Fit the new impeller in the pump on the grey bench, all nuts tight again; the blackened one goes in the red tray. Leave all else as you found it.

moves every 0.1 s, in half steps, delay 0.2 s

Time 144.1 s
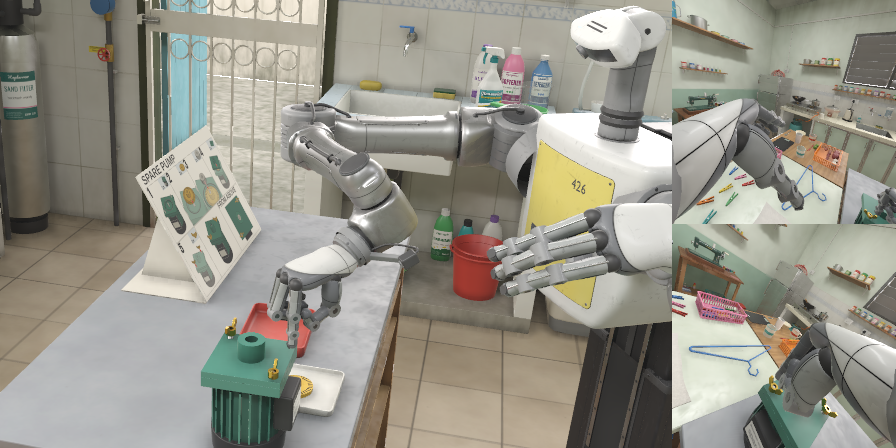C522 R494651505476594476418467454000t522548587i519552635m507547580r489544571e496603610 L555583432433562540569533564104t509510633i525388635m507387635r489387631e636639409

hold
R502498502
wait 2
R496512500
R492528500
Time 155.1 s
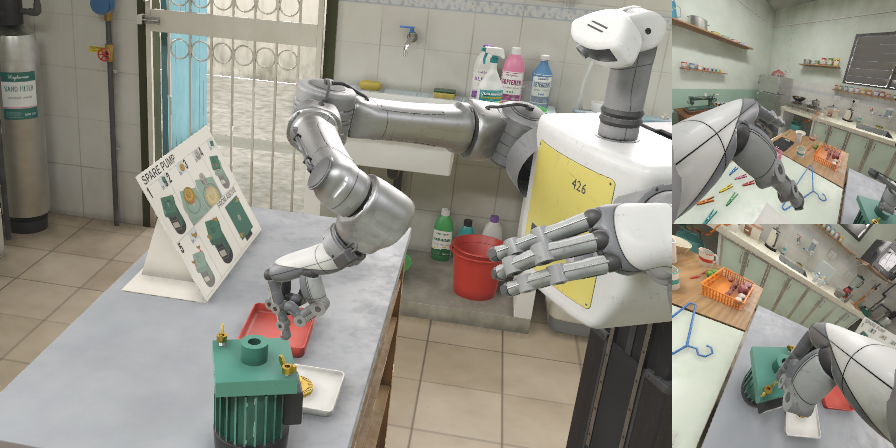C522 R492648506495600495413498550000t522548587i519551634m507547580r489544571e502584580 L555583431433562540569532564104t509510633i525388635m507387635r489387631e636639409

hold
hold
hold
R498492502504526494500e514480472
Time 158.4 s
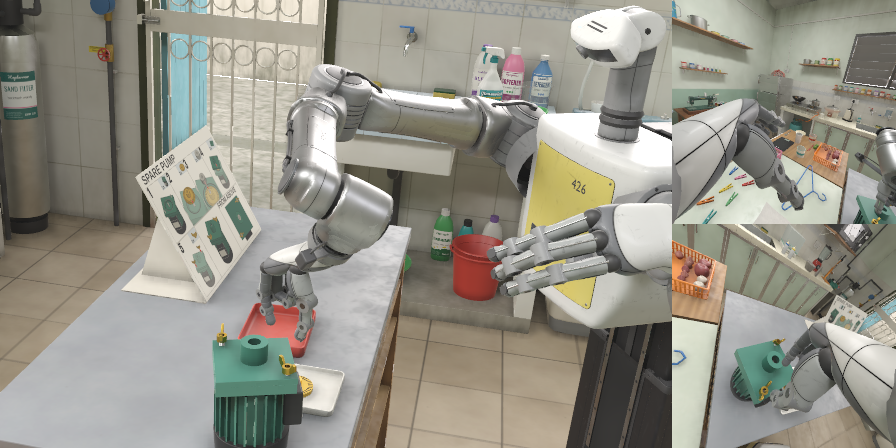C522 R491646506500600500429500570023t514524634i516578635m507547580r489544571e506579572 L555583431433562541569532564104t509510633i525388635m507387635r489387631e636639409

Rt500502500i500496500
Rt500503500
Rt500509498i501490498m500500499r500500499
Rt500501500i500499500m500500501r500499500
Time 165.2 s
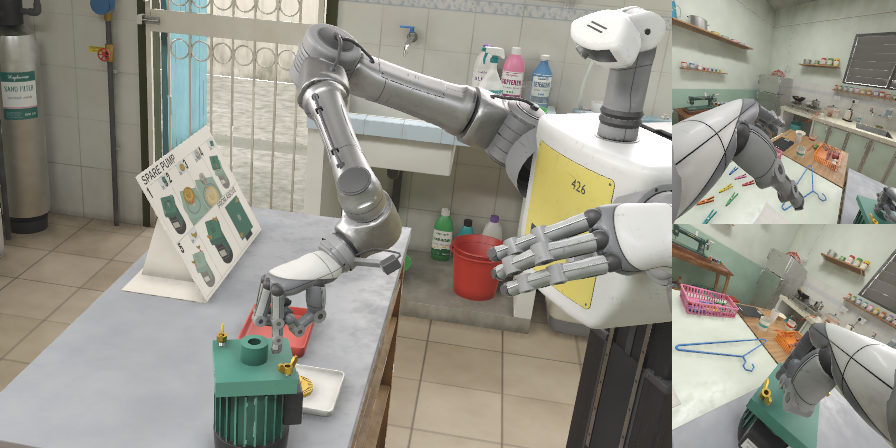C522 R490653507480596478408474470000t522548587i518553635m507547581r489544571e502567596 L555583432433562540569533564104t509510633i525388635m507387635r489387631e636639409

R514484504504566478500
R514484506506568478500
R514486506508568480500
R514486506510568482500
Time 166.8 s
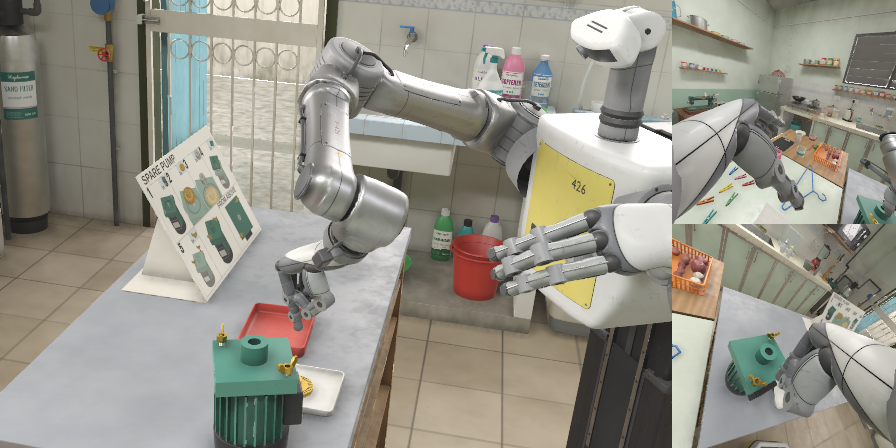C522 R496646509500600500429500570000t522548588i518552635m507547581r489544571e509569572 L555583431433562541569532564104t509510633i525388635m507387635r489387631e636639409

Rt489448526i499544496
Rt493462505
Rt497483498
hold
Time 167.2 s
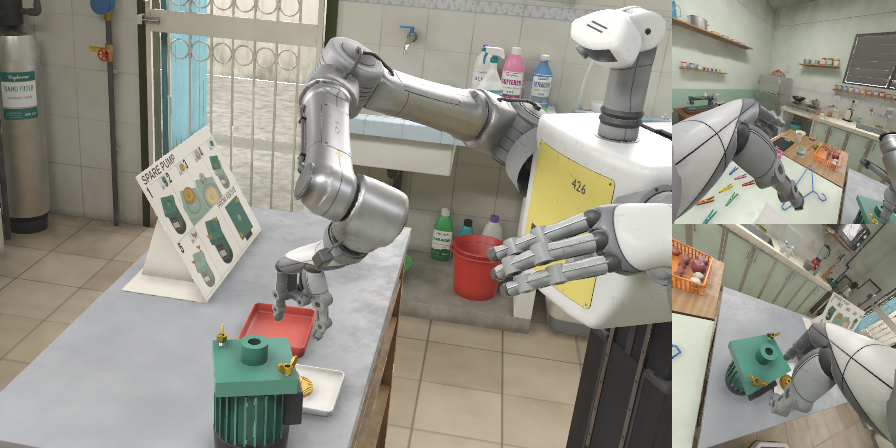C522 R496646509500600500429500570061t510500635i516607636m507547581r489544571e509569572 L555583431433562541569532564104t509510633i525388635m507387635r489387631e636639409

hold
Rt501506501i500496501
Rt502510501i501493501
Rt502512501i501491501
Rt502510500i500491500
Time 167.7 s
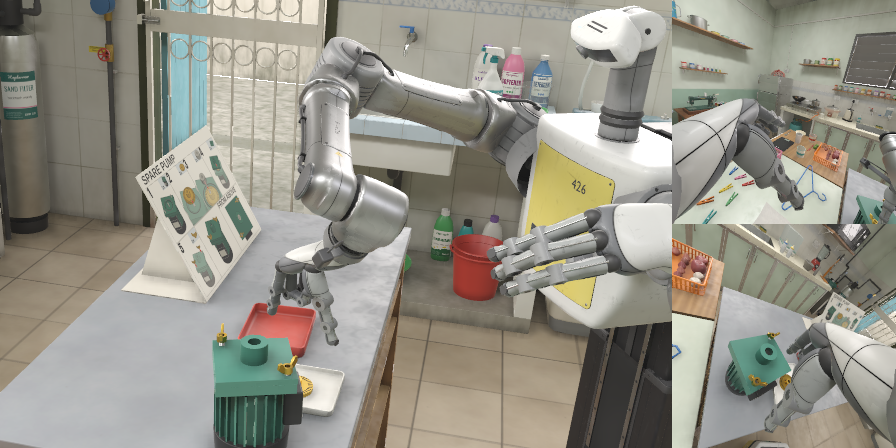C522 R496646509500600500429500570065t510496634i516607635m507547581r489544571e509569572 L555583431433562541569532564104t509510633i525388635m507387635r489387631e636639409

Rt502510500i500490500
Rt502509500i500490500
Rt502510500i500490500
Rt502510500i500490500
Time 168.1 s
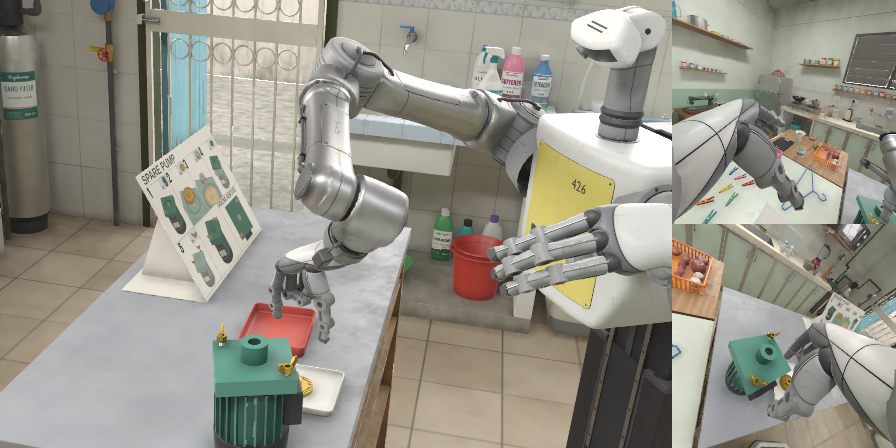C522 R496646509500600500429500570045t512509634i517594636m507547581r489544571e509569572 L555583431433562541569532564104t509510633i525388635m507387635r489387631e636639409

Rt502509500i500490500
Rt502508500i500489500
Rt501507500i500489500
Rt501507500i500489500
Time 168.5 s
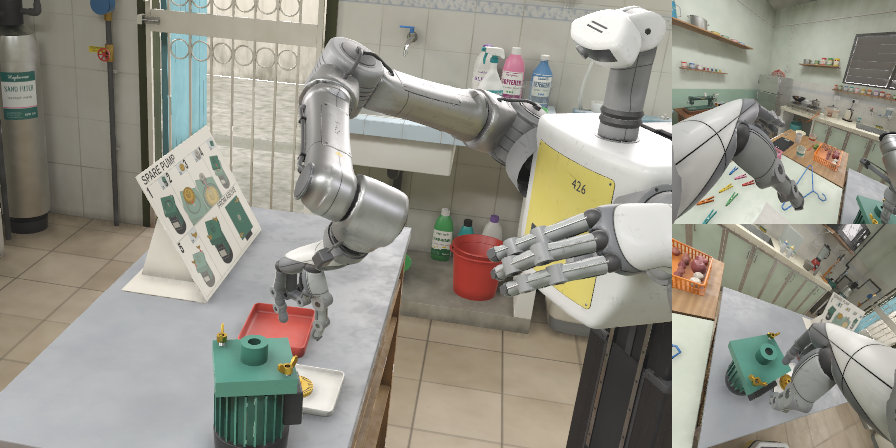C522 R496646509500600500429500570027t514521634i517581636m507547581r489544571e509569572 L555583431433562541569532564104t509510633i525388635m507387635r489387631e636639409

Rt501508500i499495500
Rt501503500i500496500
Rt501504500
Rt500504499i501493499m500500499
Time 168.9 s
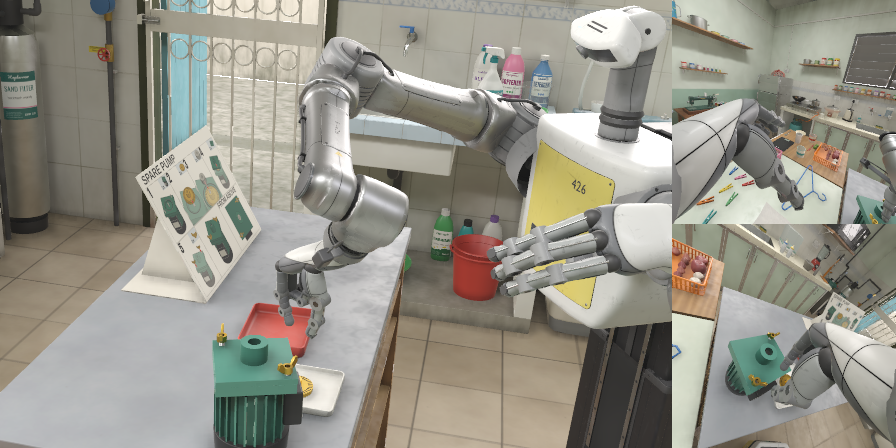C522 R496646509500600500429500570014t515529634i516572636m507547581r489544571e509569572 L555583431433562541569532564104t509510633i525388635m507387635r489387631e636639409

Rt501513497i502485496m500500497r500500497
Rt500499500i499500500m499500500r501500500
Rt500497501i499506501m500500501
hold
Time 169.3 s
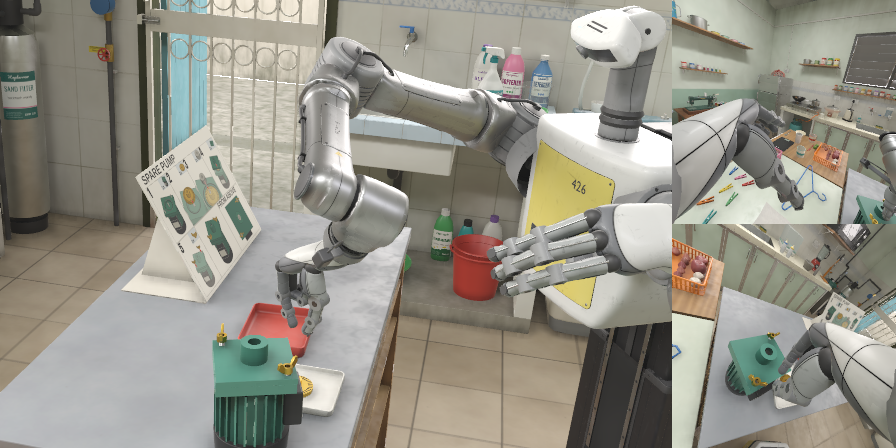C522 R496646509500600500429500570001t516537633i518561634m507547579r489544570e509569572 L555583431433562541569532564104t509510633i525388635m507387635r489387631e636639409

Rr500500501
R500510502500498500500
R496532500500494500500
R496548500498492500500
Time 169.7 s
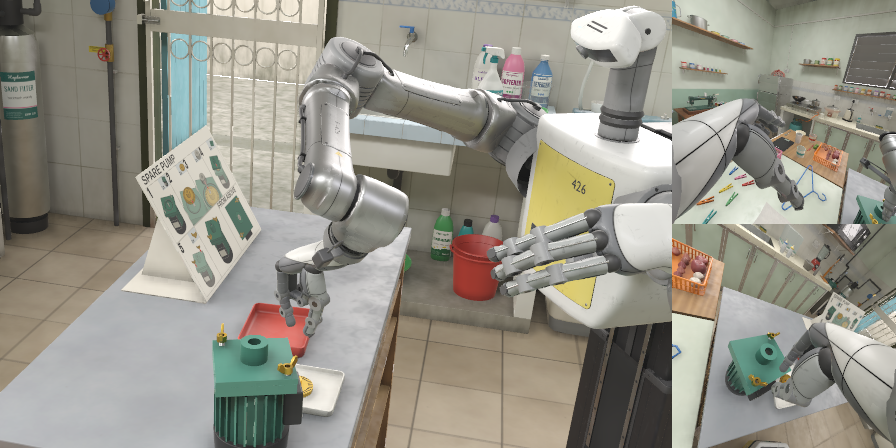C522 R496647509500600500428500570010t515532634i517569635m507547580r490544572e509569572 L555583431433562541569532564104t509510633i525388635m507387635r489387631e636639409

R498552500498494500500
R500546502500496500500
R502534502
R502520502
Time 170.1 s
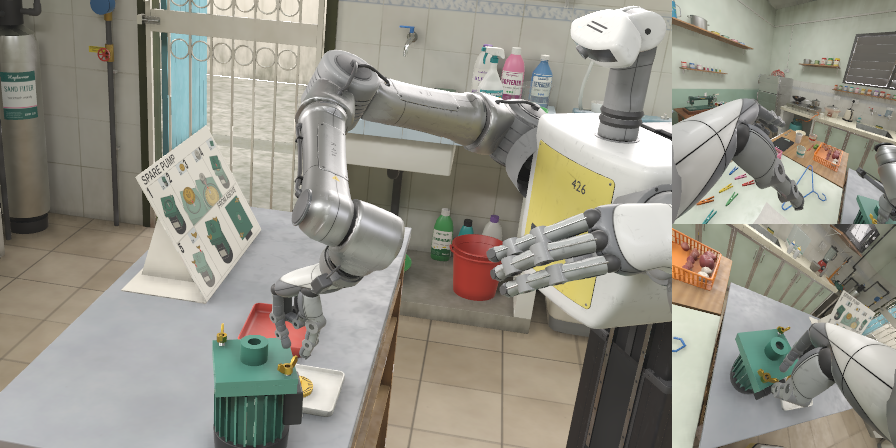C522 R495658508500600500425500567010t515532634i517569635m507547580r490544572e508575570 L555583431433562541569532564104t509510633i525388635m507387635r489387631e636639409

hold
R502500504
hold
hold
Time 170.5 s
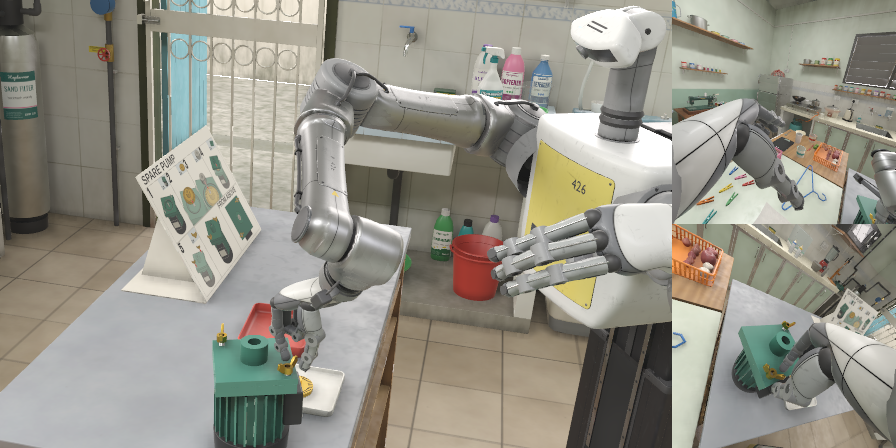C522 R495660508500600500425500566010t515532634i517569635m507547580r490544572e508577570 L555583431433562541569532564104t509510633i525388635m507387635r489387631e636639409

Rt501504500i500497500
Rt501505500i500496500
Rt501505500i500496500
Rt500504500i500496500
Rt501504500i501496500
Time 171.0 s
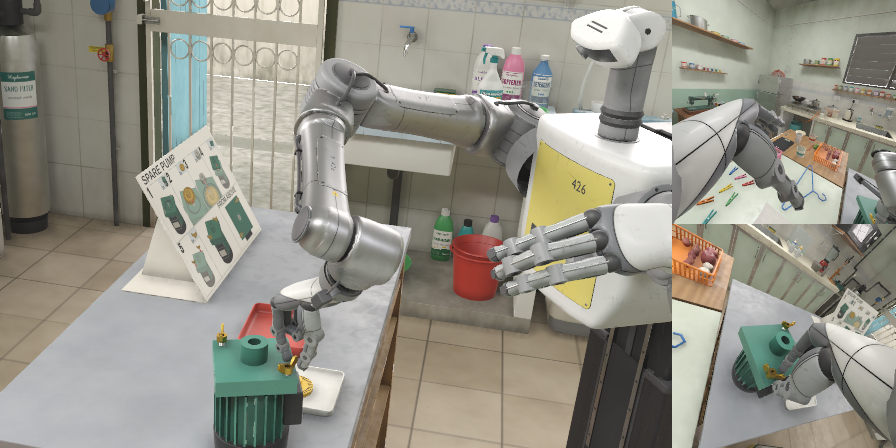C522 R495660508500600500425500566004t516536634i517565635m507547580r490544572e508577570 L555583431433562541569532564104t509510633i525388635m507387635r489387631e636639409

Rt501504500i501495500
Rt501504500i501495500
Rt500503500i500495500
Rt501503501i499500500
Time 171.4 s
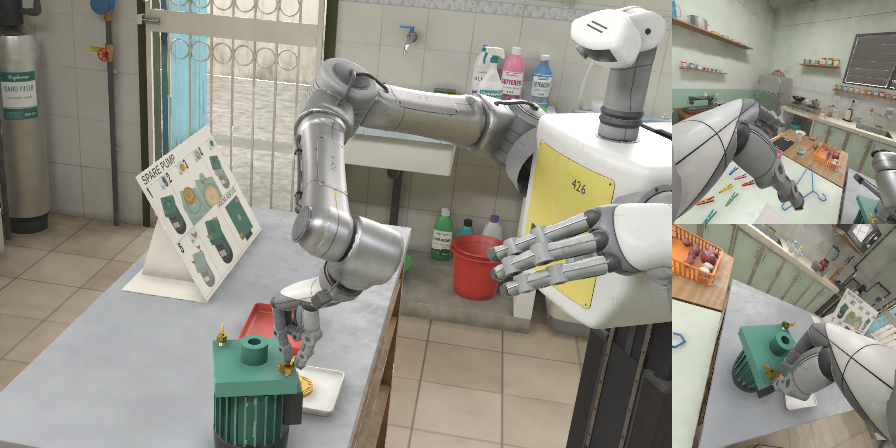C522 R495660508500600500425500566000t517541634i518560636m507547580r490544572e508577570 L555583431433562541569532564104t509510633i525388635m507387635r489387631e636639409

Rt500501500i500497499
Rt500506498i501492497m500500499r500500499
Rt501510495i503486495m500500496r500500497
Rt501513495i503484494
Rt501512495m500500497r500500497
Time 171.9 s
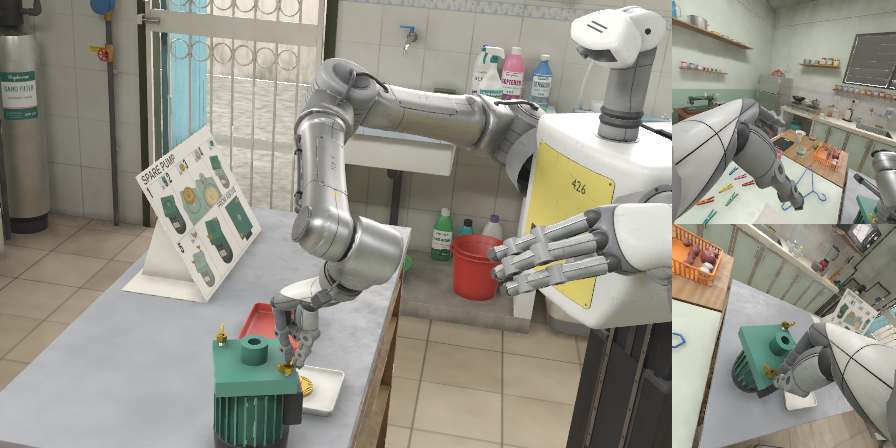C522 R495660508500600500425500566000t517543634i518559636m507547579r490544570e508577570 L555583431433562541569532564104t509510633i525388635m507387635r489387631e636639409

R502496502498492500500t501513495m500500497r500500497
R500496504498476500500t501513495m500500497r500500497
R498496504500464500500t501512495m500500497r500500497
R498496506500460500500t501513495m500500497r500500497
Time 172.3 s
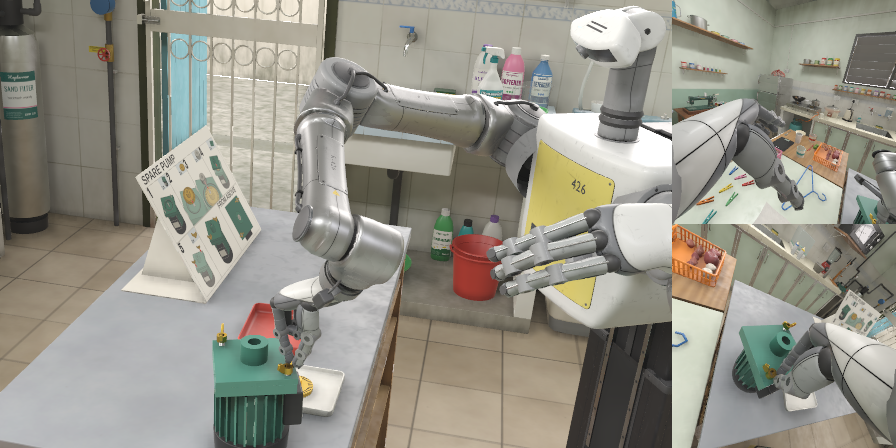C522 R495661508500600500420500561000t517543634i518558636m507547574r490544566e507576571 L555583431433562541569532564104t509510633i525388635m507387635r489387631e636639409

R496496506500460500500t501513496m500500497r500501497
R496496504500460500500t501513496m500500497r500501497
R496492504498464500500t501514495m500500497
R498490504498468500500t501514495m500501498r499501498
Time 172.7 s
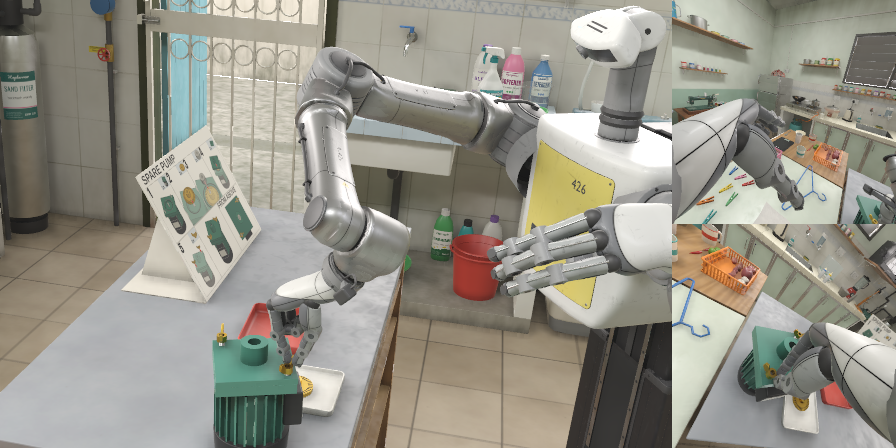C522 R494660509500600501406500535000t517542634i518558635m507547570r490545562e506573577 L555583431433562541569532564104t509510633i525388635m507387635r489387631e636639409

R498488504500476500500t501514495m500501498
Rt501514495r499502499
R502490502t501514495
Rt502514495i502487495
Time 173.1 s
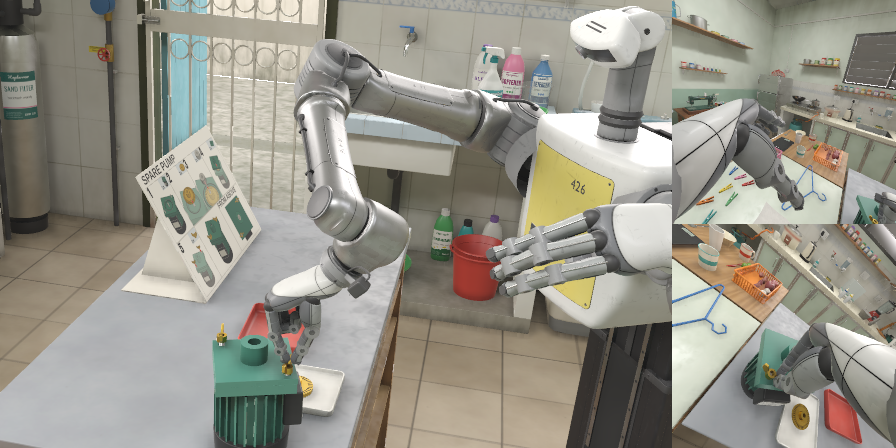C522 R493660509500600501402500518000t517542634i518557635m507548568r489546560e505571581 L554583431433562541569532564104t509510633i525388635m507387635r489387631e636639409

Rt502514495
R502494502498498500500t501507498i501493498
R502498502498496500500t500499500i500499500
Ri500500499
R502498502500498500500t500499500i500500499
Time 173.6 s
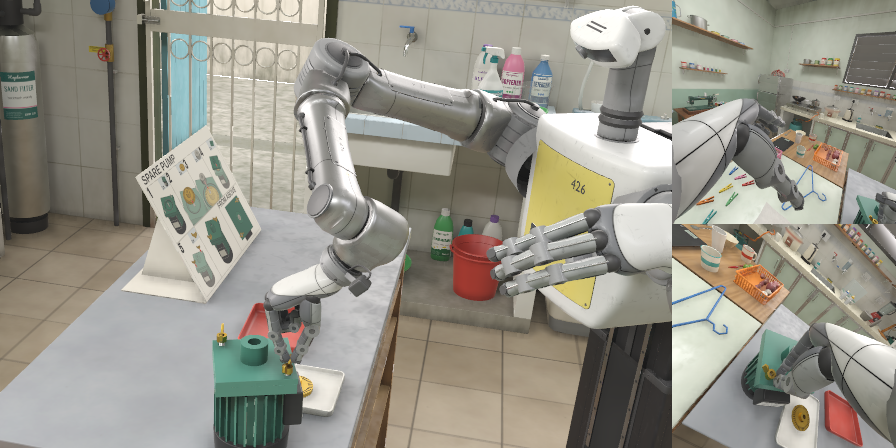C522 R494660509500600500401500517000t517542634i518559636m507548567r488547560e505571582 L555583431433562541569532564104t509510633i525388635m507387635r489387631e636639409

R502488502i500501500
R504470502t500499500i500501500
R506462502496486506500t499496500i499505500m500500501
R510466500488462516500t499492500i499508500m500500502r500498505
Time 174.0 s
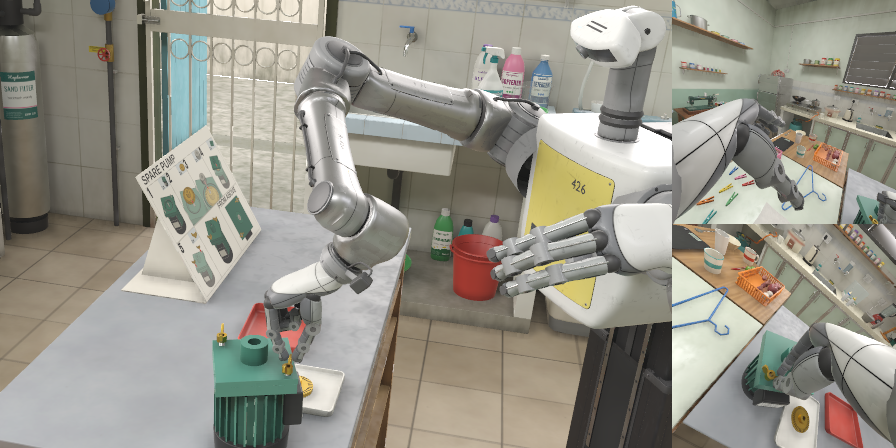C522 R494657509500600500401500516000t517540634i518560636m507548567r488547560e505569582 L555583431433562541569532564104t509510633i525388635m507387635r489387631e636639409

R514476500482444522500t498490500i498511500m500499507r501497507
R516482498482438526500t499491500i499509500m500499505r501497507
R518484496484438530500i499506500m500499507r500499505
R520486494486438534500m500500506r500500504
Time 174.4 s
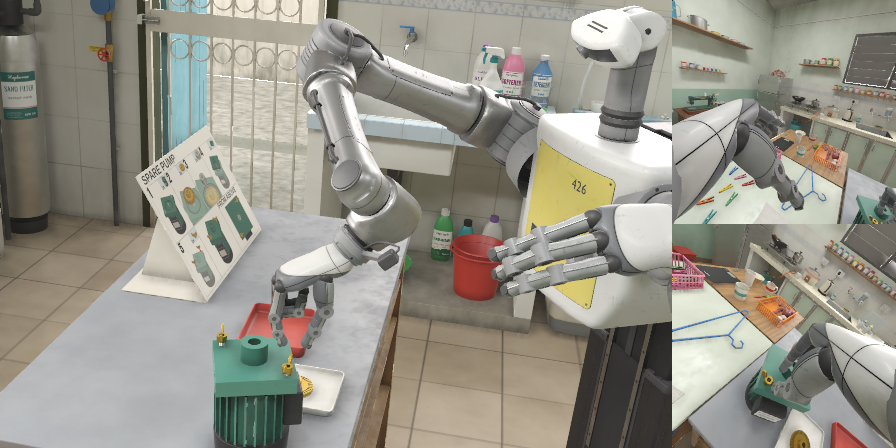C522 R495651507488599488403486482013t515530634i517571635m507547573r489544567e505563591 L555583432433562541569533564104t509510633i525388635m507387635r489387631e636639409

R518488494490450526500m500500505
R510494498496476514500
R502498502498494504500
hold
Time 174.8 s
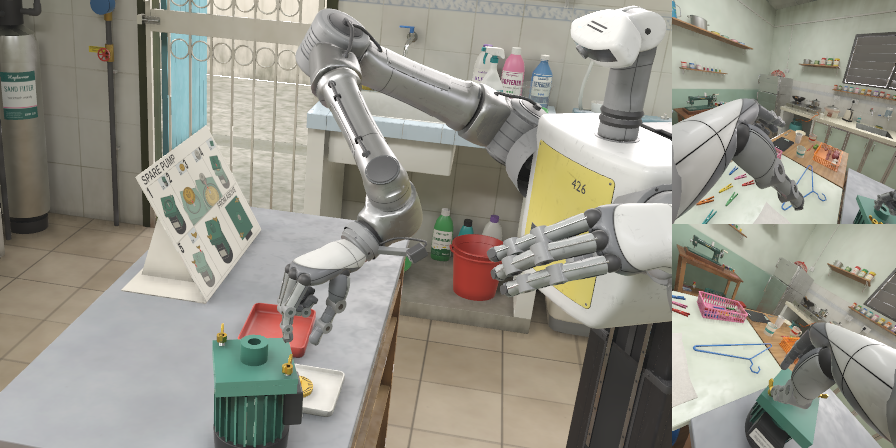C522 R498649505477594475418467453017t515528634i516574636m507547579r489544571e504561598 L555583431433562541569533564104t509510633i525388635m507387635r489387631e636639409

hold
Rt500503500i500503500m499500502
Rt503517499i499525500m499500516r500499508
Rt508544491i504553491m497531549r498508536
Rt513565473i508565476m496588546r495553557
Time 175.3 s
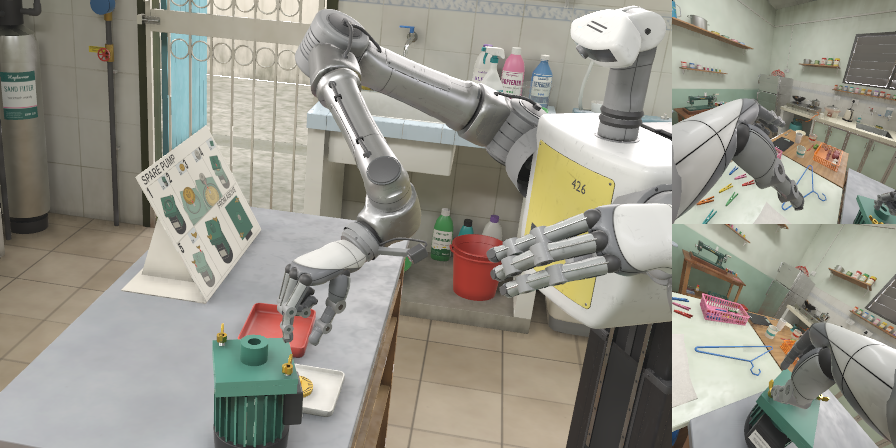C522 R498649505477594475418467453016t515530634i516577636m507547581r489544571e504562598 L555583431433562541569532564104t509510633i525388635m507387635r489387631e636639409

Rt512554471i510551471m499608512r491601531
Rt508534475i509526479m501577482r492599492
Rt503512489r498556474
Rt501503497i501498502m501505495
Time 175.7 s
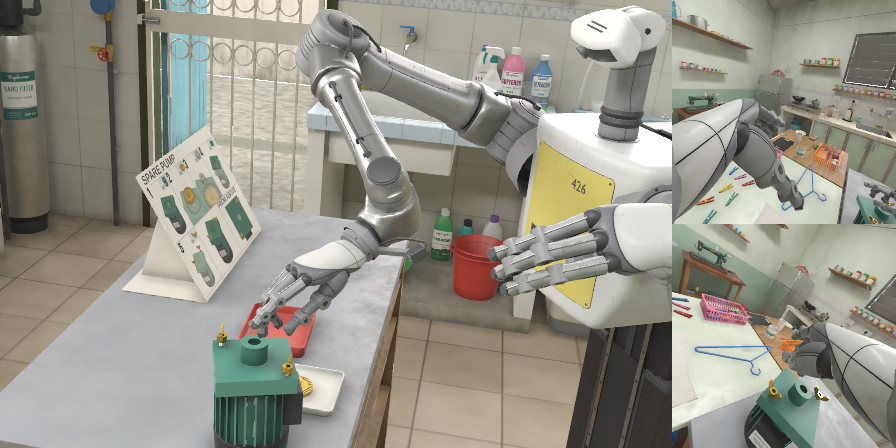C522 R498649505477594475418467453036t528596609i525650610m504646627r481623628e504562598 L555583431433562541569532564104t509510633i525388635m507387635r489387631e636639409

Rt499493502i493475521m500477514r502494505
Rt496478500i490440532m499426517r503453524
Rt494459490i492415522m501398480r506405506
Rt494455484i497432507m503422450r507407462
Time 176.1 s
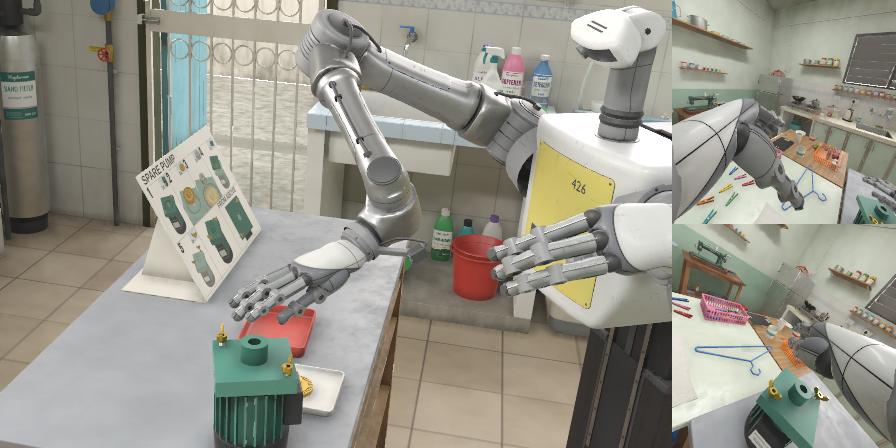C522 R498649505477594475418467453024t529600604i523637622m504642627r481648613e504562598 L555583431433562541569532564104t509510633i525388635m507387635r489387631e636639409

Rt497472484m503468457r506445446
Rt499488490
Rt500496496i500496499m500499493
Rt500497498i501494498m500500494r500500494
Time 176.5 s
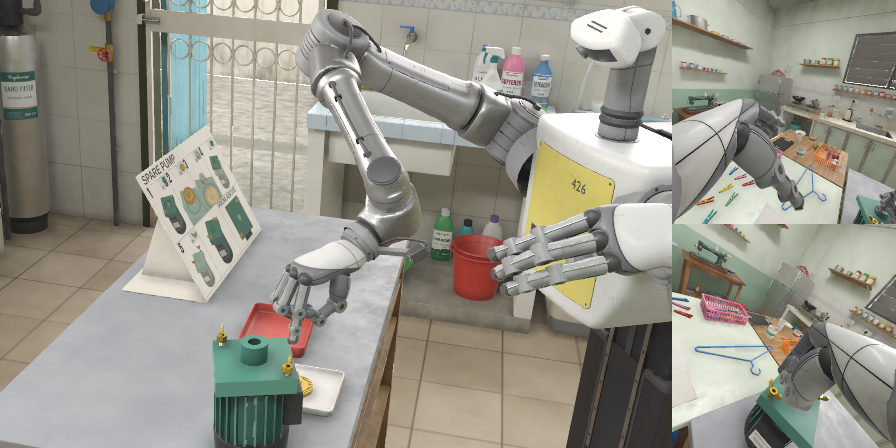C522 R498649505477594475418467453000t523552590i518559637m507548586r489544581e504562598 L555583431433562541569532564104t509510633i525388635m507387635r489387631e636639409

R502512504t500497499m500500496
R502538504
R502554504i500498499
R500550502i500499500
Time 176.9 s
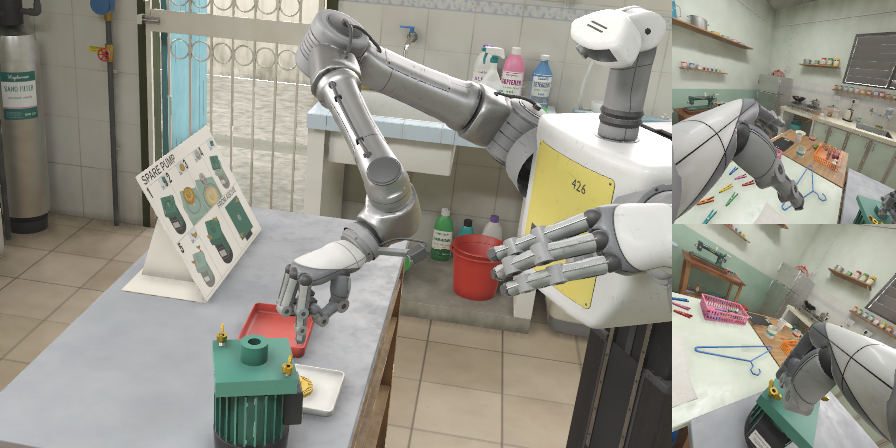C522 R498651506477594475418467453000t523548587i519552635m507547580r489543572e503564597 L555583431433562541569533564104t509510633i525388635m507387635r489387631e636639409

R502534508
R502516518
R500502524
R496498528
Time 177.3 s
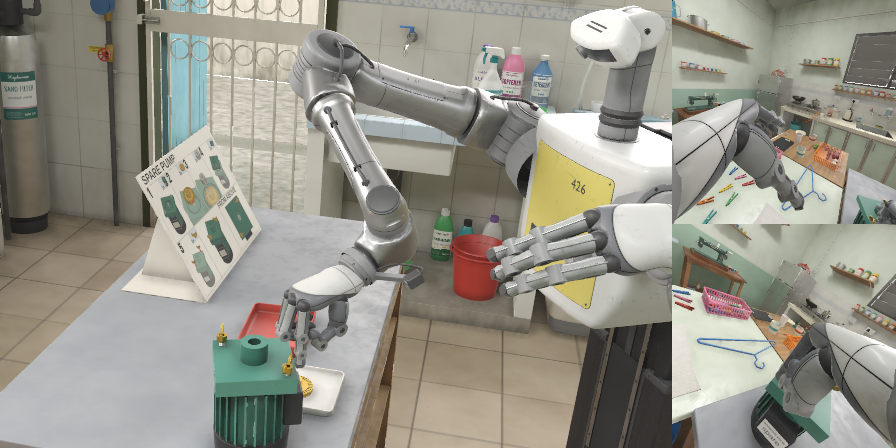C522 R498661506477594475418467453000t522548587i519552635m507547580r489543572e501571596 L555583431433562541569532564104t509510633i525388635m507387635r489387631e636639409

R484498526
R466498520e500492524
R458498506
R460498484i499503501
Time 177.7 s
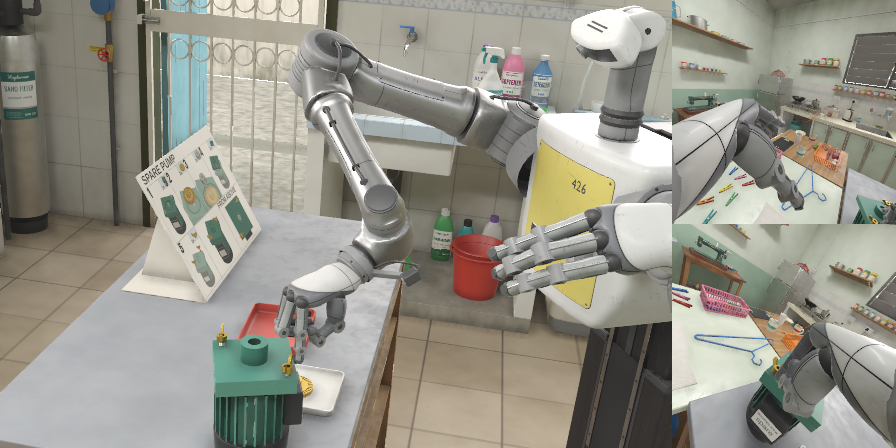C522 R495661511477594475418467453000t522547587i519550634m507547580r489543572e501570601 L555583431433562541569533564104t509510633i525388635m507387635r489387631e636639409

R476498466
R498498454i499506502
R524496458
R542496474i499504501
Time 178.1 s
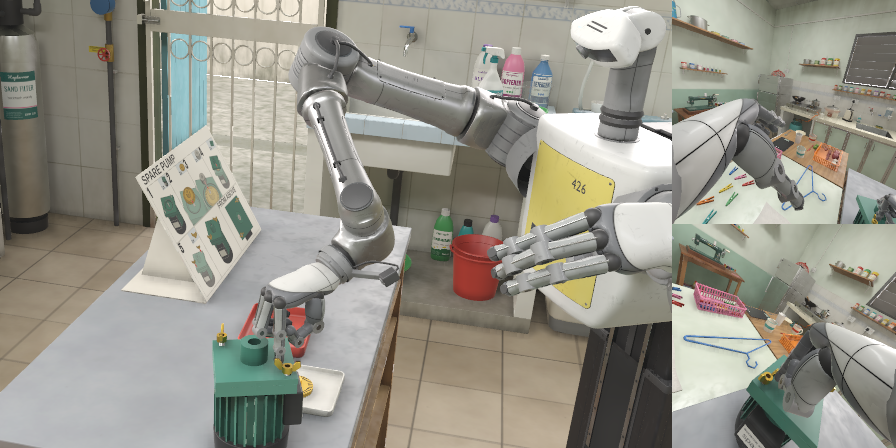C522 R489661507477594475418468453000t522547587i519549634m507547580r489543572e501570598 L555583432433562540569533564104t509510633i525388635m507387635r489387631e636639409

R550498500
R546498524
R528498542
R504498550
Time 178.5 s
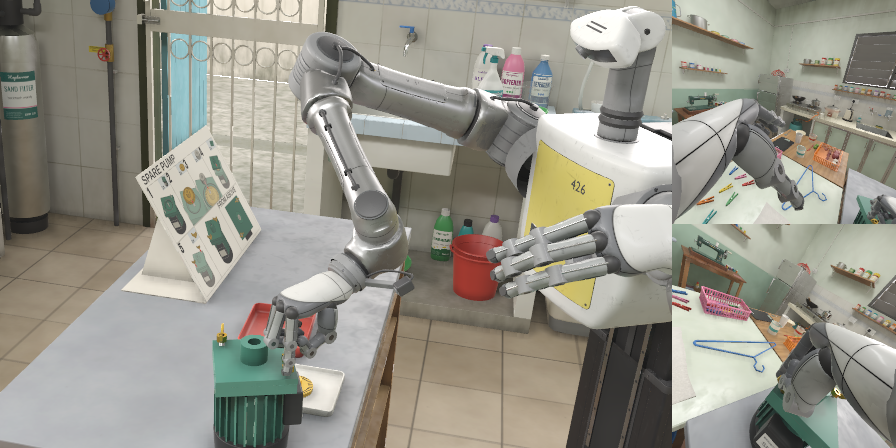C522 R496661503477594475418467453000t522547587i518554635m507547580r489543572e502570594 L555583431433562541569532564104t509510633i525388635m507387635r489387631e636639409

R480498544i499500500
R460498530i500501500
R456500506
R462500480i500502501e502498486
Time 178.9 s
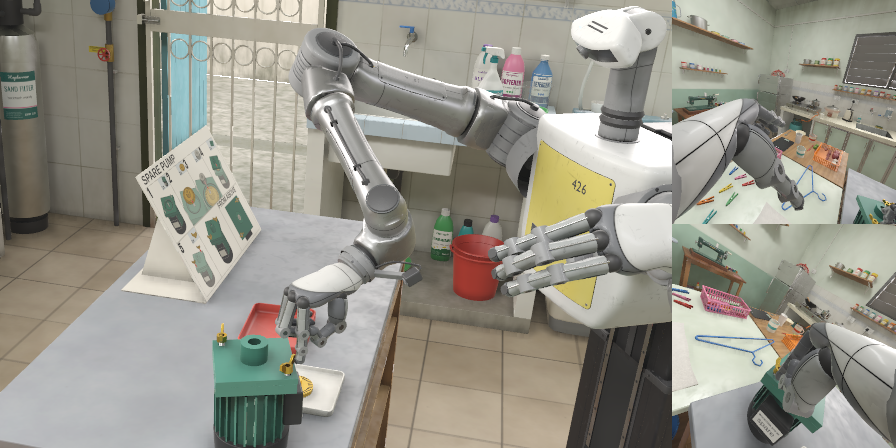C522 R495660511477594475418467453000t522547587i519551634m507547580r489543572e501570602 L555583431433562541569533564104t509510633i525388635m507387635r489387631e636639409

R476498468i499505502e502500474
R494496470i499505502e502504472
R506494482
R502488498
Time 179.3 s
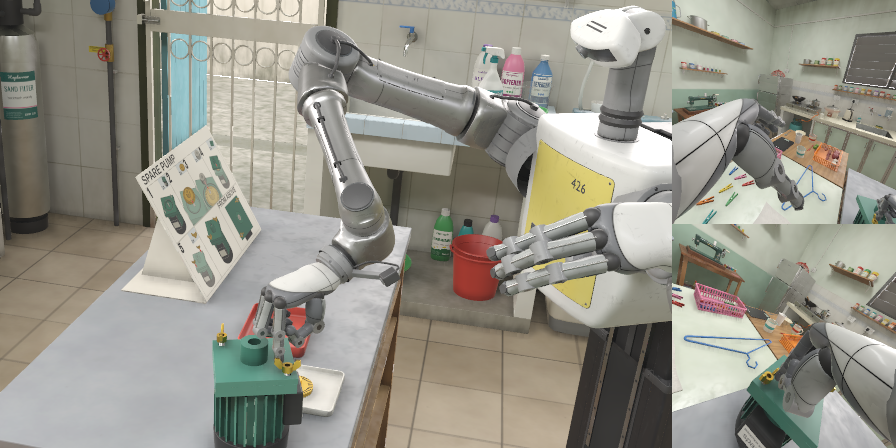C522 R489661507477594475418468453000t522547587i519551634m507547580r489543572e501570599 L555583431433562541569532564104t509510633i525388635m507387635r489387631e636640409

R500478506500504498500
R500464506500512496500
R504462504498528488500i500499500
R508468504498548480500i500498499
